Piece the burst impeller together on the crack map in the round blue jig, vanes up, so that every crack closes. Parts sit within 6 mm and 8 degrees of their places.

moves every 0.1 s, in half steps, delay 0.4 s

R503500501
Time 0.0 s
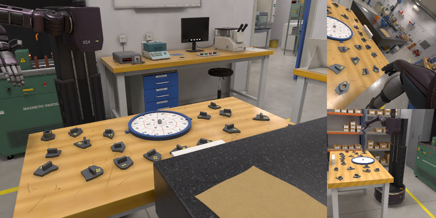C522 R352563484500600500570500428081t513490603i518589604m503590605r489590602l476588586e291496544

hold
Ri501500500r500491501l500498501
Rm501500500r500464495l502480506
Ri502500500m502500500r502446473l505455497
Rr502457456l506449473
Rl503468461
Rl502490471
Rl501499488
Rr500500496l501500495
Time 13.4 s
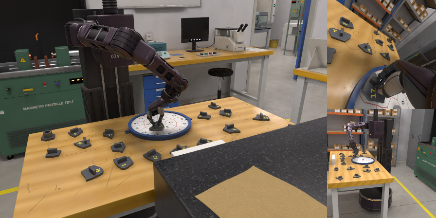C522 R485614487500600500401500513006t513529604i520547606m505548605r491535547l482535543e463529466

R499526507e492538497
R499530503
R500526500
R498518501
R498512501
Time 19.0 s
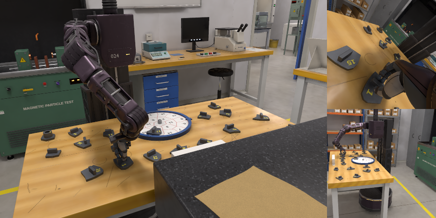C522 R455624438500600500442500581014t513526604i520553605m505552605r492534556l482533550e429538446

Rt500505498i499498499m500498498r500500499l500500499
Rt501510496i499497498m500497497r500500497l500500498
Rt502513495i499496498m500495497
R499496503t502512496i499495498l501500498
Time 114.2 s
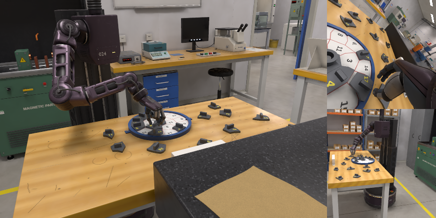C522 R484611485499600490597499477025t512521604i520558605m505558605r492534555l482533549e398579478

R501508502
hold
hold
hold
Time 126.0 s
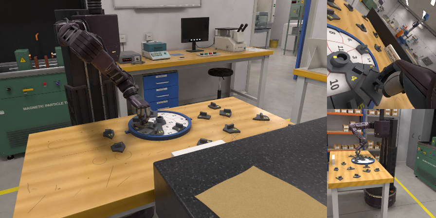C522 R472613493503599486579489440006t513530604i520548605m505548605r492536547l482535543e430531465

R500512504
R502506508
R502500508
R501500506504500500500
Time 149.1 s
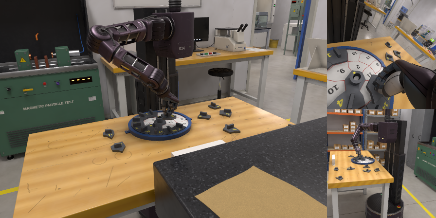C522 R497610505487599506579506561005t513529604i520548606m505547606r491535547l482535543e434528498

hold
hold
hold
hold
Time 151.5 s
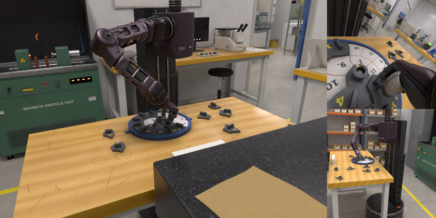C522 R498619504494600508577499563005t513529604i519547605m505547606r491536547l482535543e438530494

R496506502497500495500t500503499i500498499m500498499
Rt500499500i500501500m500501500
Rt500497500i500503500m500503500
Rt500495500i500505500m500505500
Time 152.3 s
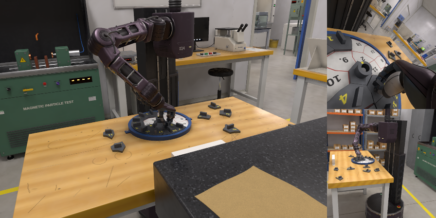C522 R496621505503600503577496563010t513527605i520550605m505549606r491536547l482535543e436530496

Rl500500502
Rr500500502l501500501
Rl501500501
hold
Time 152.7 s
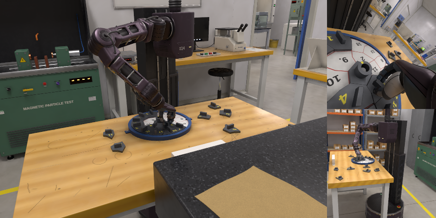C522 R497622505503600503577496563018t513524605i520554605m505555606r491534552l482533547e436530496

Rr500500502l500500502
R501490502
R501474502
R510460498
R523454492497502499500
R544460482495504498500t500496500i500504500m500504500
R567476469494506496500
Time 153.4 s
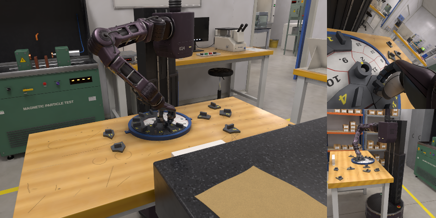C522 R497620505503600503577495563017t513524605i520554605m505554606r492534555l482533550e435529497

R591492458492510497500
R611498449491512495500
R620500444489512494500e588512444
R623500443488512492500e595510447
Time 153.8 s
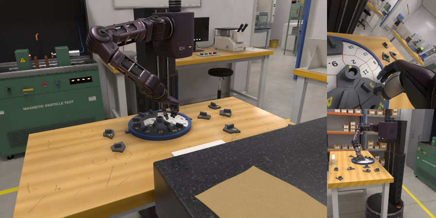C522 R502613502504600501578496562021t512523605i520556605m505556606r492534555l482533550e434528498

R625500442487512495500
R625500442487514495500
R623500443487514495500
R622500444486514493500
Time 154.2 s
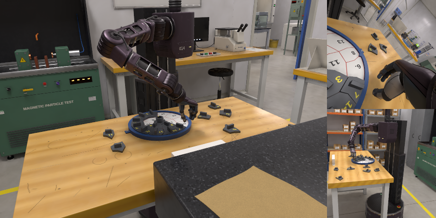C522 R526612490508599493583497556025t512520605i520558605m505558606r492534555l482533550e451531486

R623500443487512495500e609508483
R623500443485512496500e612508490
R614502447485512496500e605510498
R600506454488512497500e593516505
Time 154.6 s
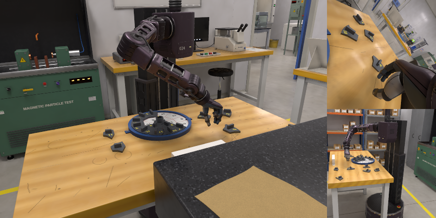C522 R550612478510598485588499548025t512520605i520558605m505558606r492534555l482533550e471534479

R580508463490510498500e573520510
R556512474493506499500e556520511
R531516486495504498500
R516516492
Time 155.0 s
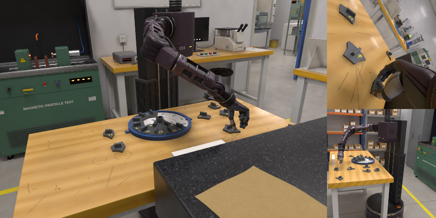C522 R572613467510596476591501541025t512520605i520558605m505558606r492534555l482533550e492536479

R505516497
R502514499
hold
R499504503
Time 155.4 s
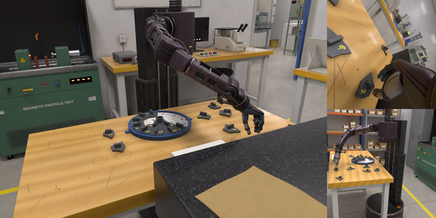C522 R580616463510596472592501538025t512520605i520558605m505558606r492534555l482533550e500540480

hold
hold
hold
hold
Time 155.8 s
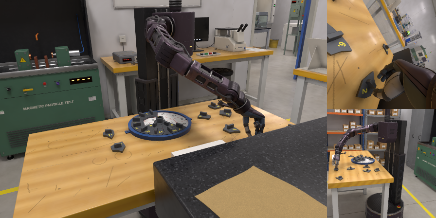C522 R581618463510596472592501538025t512520605i520558605m505558606r492534555l482533550e501541481

hold
R499496503
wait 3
R497512503t500503500m500498499
R497524503499500498500t501507499i500497500m500496499r500500499l500500499
R497530503t500506500i500495500m500494500r500500501l501500500
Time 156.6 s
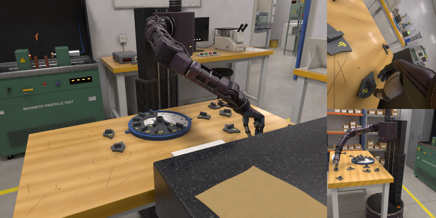C522 R580618463510595472592501538025t512520605i520558605m505558606r492534555l482533550e501541481

R499528503t500505500i500495500r500500501
R499520503t500503500i500495500m500495500r500500501
R499512503t500504500i500495500m500499500
R501504502t500504500i500495500
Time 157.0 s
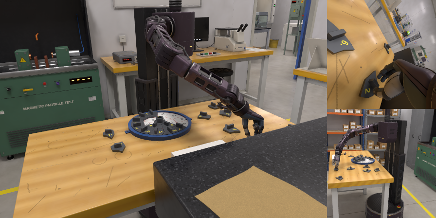C522 R580621463511595472592500538017t513525604i520556605m505555605r492534555l482533550e501544482

Rt500504500i500494500
Rt500501499i500499499m500498499
Rt500506498i500497499m500496499r500500499l500500499
Rt501511496i499496498m500494498r500500497l500500498
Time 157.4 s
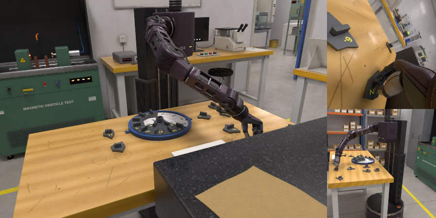C522 R580624463511595472592500538009t513529605i520550606m505552606r492534556l483533550e501547483

Rt501512496i499494498m500495498
Rt501512496l501500498
R502492504500502500500t501508498i499496499m499497499r500500498l501500498
R502482504500504500500r500500498
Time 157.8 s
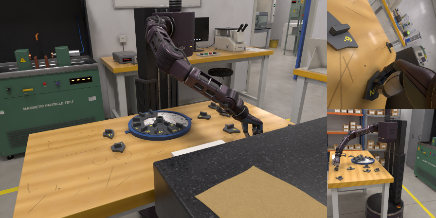C522 R580624463511595472592500538007t513529604i520549605m505550605r492534555l482533550e501547483

R493466503500508500500r500500498l500500498
R478452504500510500500r500500498l500500498e484434479
R453444504500514500500e462420476
R431442508501518502500t501509497i499494498m500496498r500500498l500500498e431434479
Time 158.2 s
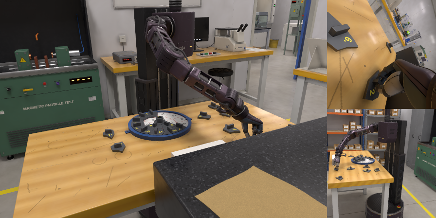C522 R580624463511595472593500538006t513530604i520549606m505549605r492534552l483533547e501547483

R410444511501522502500t501511497m500495498r500501498e395462487
R399444510500522500500t501511496i499493498l500501499
R404448507500520500500r500501499l500501499
R424456507498514501500r500501499
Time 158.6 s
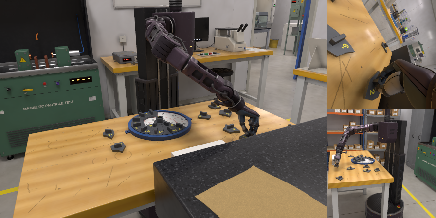C522 R572614464508595471596501529006t513530604i520549606m505549605r492533550l482533545e494533478

R454468506499510503500i499493497l500501499
R480484505
hold
Ri499494498r499501499
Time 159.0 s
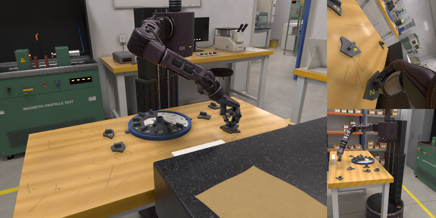C522 R554604465505595470599500516006t513531604i520549606m505549605r492535548l482534543e472529479

hold
hold
hold
B498502499
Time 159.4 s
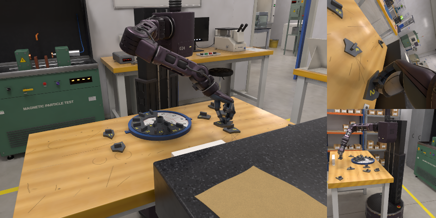C522 R552602465503595470599501514006t513530604i520548605m505549605r492535548l482535543e469528479

B491508495
B482518490
B473528484
B465536480
B460541477
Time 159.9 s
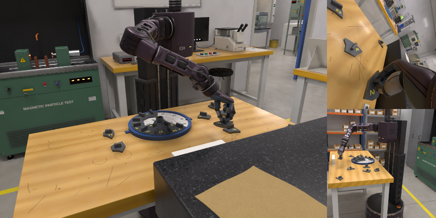C522 R551602465503595470599501514006t513531604i520549605m505549605r491536547l482535543e469528481

B457544475
B455546474
B457545475
B459543476
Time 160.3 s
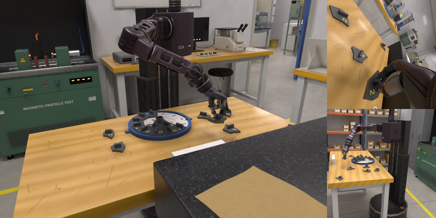C522 R546602481501595470600501509006t513531604i520549605m505549605r491536547l482535543e464528503

B465537479
B472529484
B480520489
B489510494
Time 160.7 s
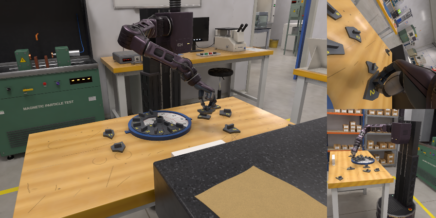C522 R540602502499595470600501503006t513531604i520549605m505549605r491536547l482535543e460528525

hold
hold
hold
hold
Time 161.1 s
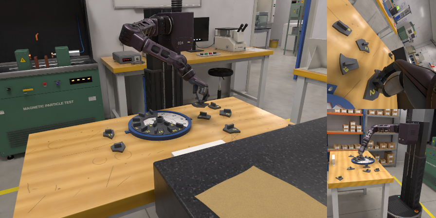C522 R536602519498595469600501498006t513531604i520549605m505549605r491536547l482535543e457528546

hold
hold
hold
hold
